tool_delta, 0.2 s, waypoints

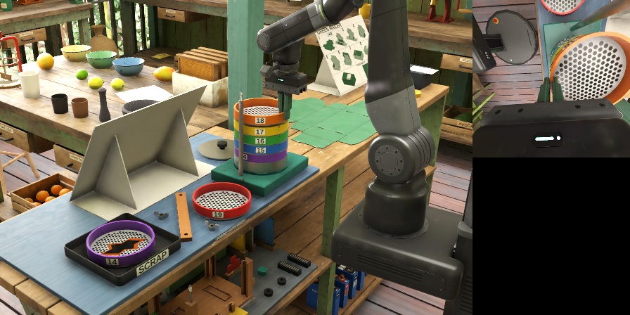R 135 571 1511, 0 100 0, -81 1 59, 4. Camera 796, 0 42 91, 100 0 0

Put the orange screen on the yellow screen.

R500499504499500500496
